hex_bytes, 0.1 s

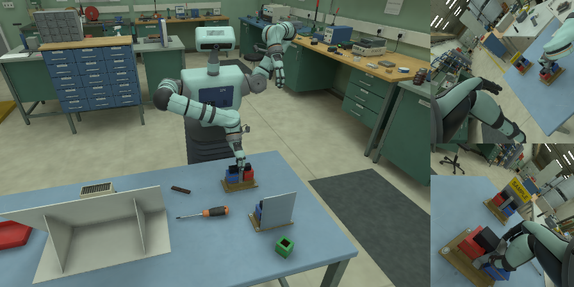R 93 684 857, -1 100 0, 24 0 -97, 17, tips 14 19 105, 14 61 106, 5 38 53. L 258 396 1100, 0 100 0, -24 0 97, 81, tips 13 10 103, 18 -89 104, 3 -90 105. Base. Camera 778, -1 55 84, 100 1 0

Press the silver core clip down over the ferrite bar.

7FE7FF7F5800800800BFF7FF7EE80080180D801800800800800800800800800800000800800800800800800800800800800800800
